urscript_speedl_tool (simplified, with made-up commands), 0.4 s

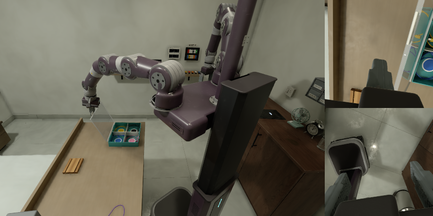R 344 457 1128, 0 100 0, 81 0 59, 94. L -443 609 888, -14 99 10, 99 14 3, 0. Base. Camera 815, 2 53 85, 100 -4 0

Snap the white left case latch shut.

right: speedl(in_tool([0.000, 0.001, 0.000, 0.00, 0.00, 0.00]), a=5)
right: rq_move(0)
left: speedl(in_tool([0.007, 0.163, -0.078, 0.13, -0.06, 0.02]), a=5)
left: rq_move(255)
set_base([0.000, 0.000, 0.000])
